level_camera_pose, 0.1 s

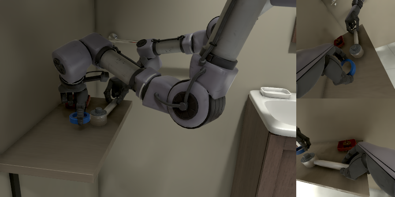R -110 395 1010, -15 70 -69, -98 0 22, 14, tips 15 31 124, 21 59 125, 5 62 125, -12 43 56, -28 41 51. L -185 359 784, 0 100 0, 21 0 -98, 52, tips 15 -13 124, 23 -80 125, 5 -81 125, -12 -43 56, -28 -40 51. Base. Camera 415, 2 35 94, 100 -4 0
R473599502485570431402500522014t500500500i500500500m500500500r500500500l500500500 L454590446500600500521500402052t500500500i500500500m500500500r500500500l500500500 B500500500

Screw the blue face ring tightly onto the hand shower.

R473600502485571431402500521001t503531486i499483493m500483492 L458586452500600500515500401037t503471494i499514498m500513497r500501501
